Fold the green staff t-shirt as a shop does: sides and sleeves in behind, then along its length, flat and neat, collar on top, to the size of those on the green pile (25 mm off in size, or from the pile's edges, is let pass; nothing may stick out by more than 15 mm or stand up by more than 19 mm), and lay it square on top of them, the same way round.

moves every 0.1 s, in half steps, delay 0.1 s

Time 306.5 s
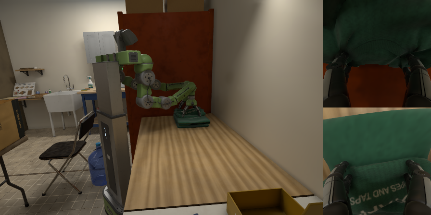C515 R560614609500600500400500501126t519426647i518574646m482575646r482427647e498574569 L557612663500597525400501496126t519574647i518426647m482426646r482574646e481544635

R498502479
R500502480
R500502482498500498500m500497501 Li500505501
R500502482498502498500
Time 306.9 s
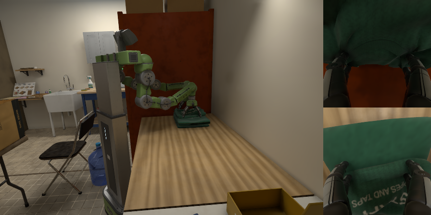C515 R560615605499600501400499502126t519426647i518574646m482575646r482426646e497574566 L557612663500597525400501496126t519574647i518426647m482426646r482574646e481544635

R498502481 Lt500497501
R498502483498500500500
R499502485m500497502
R501502488m500497502
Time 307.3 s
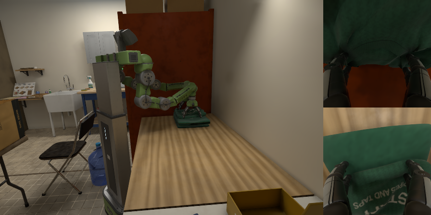C515 R560615602499600500400499504126t519426647i518574646m482574646r482426646e496574565 L557612663500597525400501496126t518574647i518426646m482426646r482574646e481544635

Li500505502
R497502495m500496502
hold
hold
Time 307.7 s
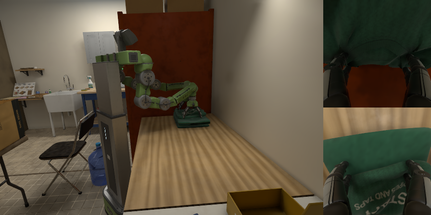C515 R560615601499600500400499504126t519426647i518574646m482574647r482426646e496574565 L557612663500597525400501496126t518574646i518426646m482426646r482574646e481544635

Rm500496501 Lt500498500
hold
Rm500496501 L494504499
L494500499t500498501i500505503
L492490498500500502500
L492480498498500502500
R498502498498500498500 L493470496
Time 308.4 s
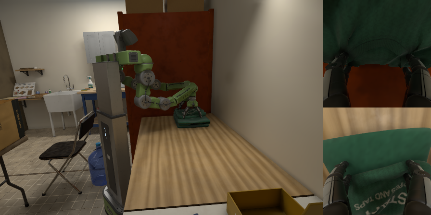C515 R560615601499600500400499504126t519426647i518574646m482575646r482426646e496574565 L557611663499597525400500496126t518573647i518427648m482426646r482574646e481544635

L493464494496500499500t500501500
Rm500495502 L491464492492500500500i500498499
L491464494492500500500i500496498
Rm500494502 L491466492492500500500t500501500
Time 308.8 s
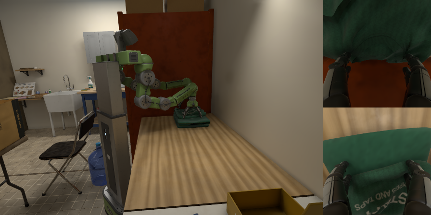C515 R560615601499600500400499504126t519426647i518574646m482575646r482426646e496574565 L556604662499598521400500496126t518573647i518430649m482426646r482574646e480541636

L492468490492500500500
L492470488490500500500
L491470486492500500500e497488503
L491474486492498500500e498492502
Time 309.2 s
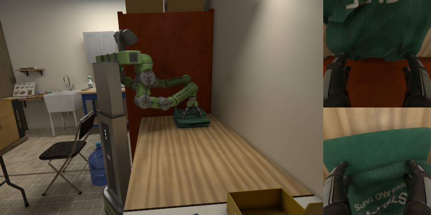C515 R560615601499600500400499504126t519426647i518574646m482575646r482426646e496574565 L556598660500599515400500496126t518574647i518426647m482426646r482574646e479539636

Rm500494503 L493478486494500501500
L494486490494500501500
L495492493
L495496497
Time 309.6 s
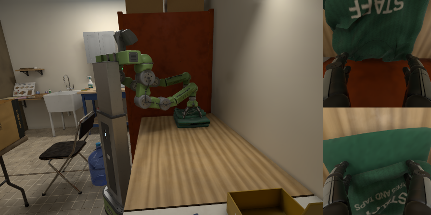C515 R560615601499600500400499504126t519426647i518574646m482575646r482426646e496574565 L555594657500599510400500496126t518574647i518426647m482426646r482574646e479537637

Rm500493502
hold
hold
hold
R498498498m500493503 L496498499500502498500
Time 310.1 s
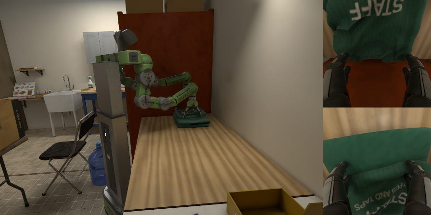C515 R560615601499600500400499504126t519426647i518574646m482574646r482426646e496574565 L555594657500599510400500496126t518574647i518426647m482426646r482574646e479537637

R498496498498498498500 L494498499500504498500
R496490499 L490496498500506498500
R496484499500496498500 L489494496500510498500
R498478500 L485492495500516498500
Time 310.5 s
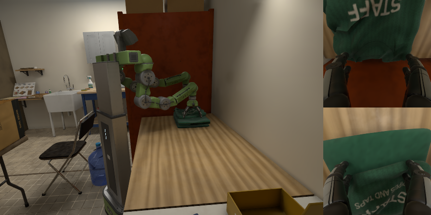C515 R560613601499600500400499503126t519426647i518574646m482570648r482426646e496573565 L554593656502599510400501501126t518574647i518426647m482426646r482574646e477540636

R500474500500496498500m500498500 L481492492501520496500
R500468502500496498500m500503499 L477490491499522496500
R500464502500494500500m500505498 L473492490499526496500
R500466500502494500500m500506498 L473490490499530494500
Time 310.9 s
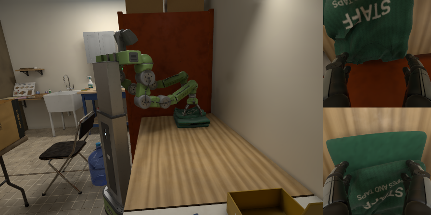C515 R561606601500600501400500499126t519426647i518574646m482571648r482426646e497569565 L549592654507599510402505520126t518574647i518426647m482426646r482574646e471545635

R502468500502492498500 L472492488501532494500
R506474501502484498500 L472494488501532494500
R509478504502476498500 L472496488501532496500
R513482507502470498500 L472496488501530496500
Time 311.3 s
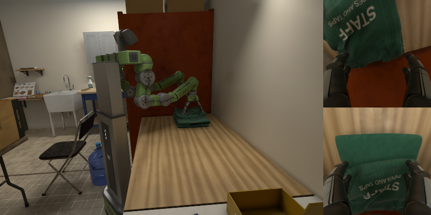C515 R562602602500600502401500488126t519426647i518574646m482574647r482426646e498565565 L545591652513599508409509540126t518574647i518426647m482426646r482574646e464552634

R521480509502466498500 L472496488499530494500
R526482512502464498500e525470509 L470500487502530492500
R530484515503464497500e524470511 L470500487504530491500e467538493
R531484517503464497500 L470502485506528491500e465542490
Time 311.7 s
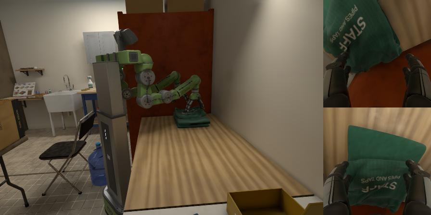C515 R568598604500600504407502464126t519426647i518574646m482574647r482426646e503559567 L540590649521598506420513559126t518574647i518426647m482426646r482574646e456559633

R533486517503464497500 L468504485508526490500
R537486518505464497500 L468504485508526490500
R537490518505466497500 L468506485508526490500
R535490520503466497500 L469508483508526490500
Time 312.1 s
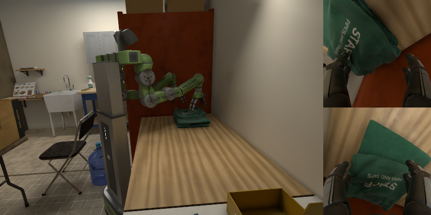C515 R576596608500600506420504441126t519426647i518574646m482574647r482426646e510555570 L534591646530595507435515574126t518574647i518426647m482426646r482574646e447568630

R533492519503466497500 L468508485509524488500
R529496518505464497500 L466510485507524487500
R527498518504466499500 L466510485506526489500
R525498518504468501500 L468512485508526490500
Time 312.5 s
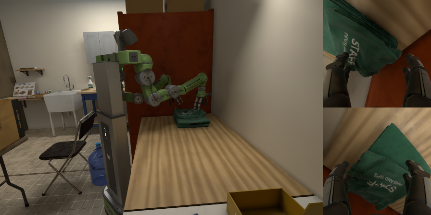C515 R583595612498600508437505422126t519426647i518574646m482574647r482426646e517551573 L528593643540591506451516586126t518574647i518426647m482426646r482574646e437576628

R525500518502468500500 L470512485508526490500
R523502517502468500500 L472514486508526490500
R522502519504468501500 L474514486507526487500
R522504519504470501500 L474516486509522486500
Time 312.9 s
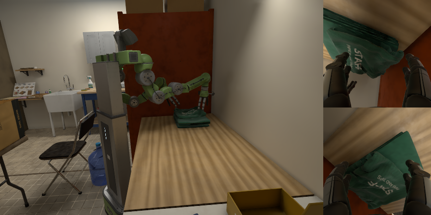C515 R589596615494599509457506410126t519426647i518574646m482574647r482426646e523546576 L523596640549587503469514594126t518574647i518426647m482426646r482574646e428583627

R521506519503470503500 L475518484510520484500
R521506519503470503500 L477522485512516484500
R521508519502468500500 L476524487512516482500
R518510520502470500500 L478526487512514482500
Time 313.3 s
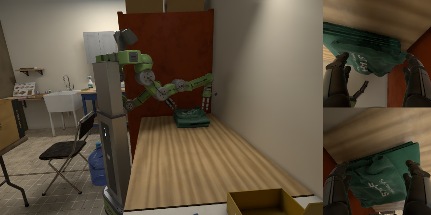C515 R594598619490599509478506403126t519426647i518574646m482574647r482426646e531541580 L518600637559581503483509598126t518574647i518426647m482426646r482574646e416590625

R516510520504472501500 L480528488512512484500
R513510517504476501500 L484526488509512486500
R512508513502480500500 L486522491507510487500
R510506510502484500500 L487518493506508489500
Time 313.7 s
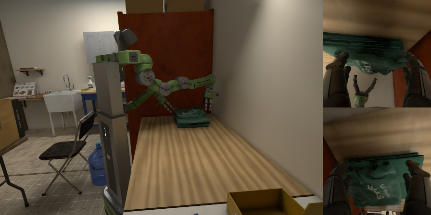C515 R597600623486599508496508400126t519426647i518574646m482574647r482426646e536536583 L515605635567574503492503600126t518574647i518426647m482426646r482574646e405594623

R506504510502488500500 L489514496506506491500
R503504505500492498500 L493508496
R499502504500494498500 L495506497503502497500
R498500502
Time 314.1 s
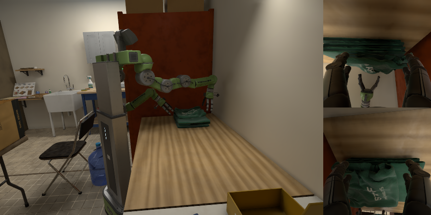C515 R599602624486599508503508400126t519426647i518574646m482574647r482426646e538534585 L514608634571571503496500600126t518574647i518426647m482426646r482574646e400596623

L498500500
hold
hold
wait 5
R496494499i500499501 L500494500500500502500m500501500
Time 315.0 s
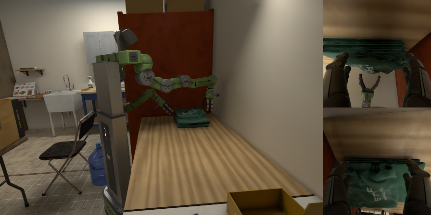C515 R599602625486599508504508400126t519426647i518574646m482574647r482426646e538534585 L514608634571571503496500600126t518574647i518426647m482426646r482574646e400596623

R494490501t500502500i500498500m500498500r500502500e498508502 L502490500499500506500t500498499i500502499m500502500r500498500
R491486504500500498500t500504501i500493502m500494502r500507502e491516502 L506482499498500510500t500496501i500506502m500506502r500494502e516496501
R486482507499500496500t500502500i500498500m500498500r500503501 L508476500499500516500t500498500i500501500m500502500r500498500
R484478509499500496500t500503501i500496501m500496501r500505502 L514466501500500520500t500497501i500503501m500505501r500496501
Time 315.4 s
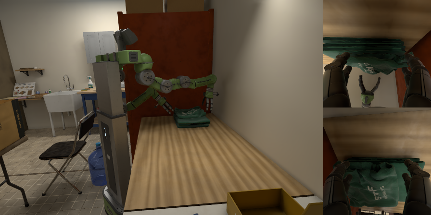C515 R597599626488599508504508400125t519429647i518570647m482570648r482430647e537536585 L516604634564576502496500600126t518571647i518430648m482430647r482570647e406594623

R481478510499500496500t500508502i500489503m500489503r500512503 L516466503499500524500t500492502i500511503m500512503r500488503
R481478512499500496500t500503499i500498499m500498499r500502499e486518507 L518466504499500524500t500497499i500502499m500502499r500498499e548482506
R479478514t500504501i500493502m500494502r500506502 L518468504499500524500t500497500i500505501m500506501r500494501
R479480514499502496500t500497498i500505497m500505497r500494497 L520470502498500526500t500490502i500516502m500517502r500483502
